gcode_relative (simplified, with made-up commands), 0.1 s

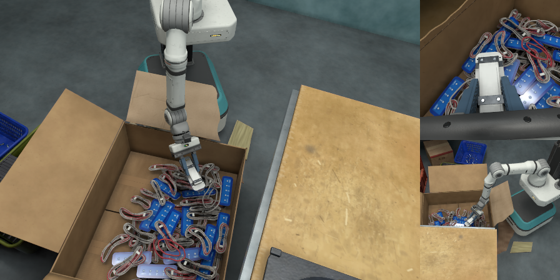R 673 -90 409, 69 16 -71, 23 -97 1, 33. Camera 1317 -263 1498, -57 20 -80, 24 97 7

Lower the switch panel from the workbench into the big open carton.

G91 G1 X7.5 Y-10.2 Z-19.3 A0.2 B-0.7 C-1.9 S27.3
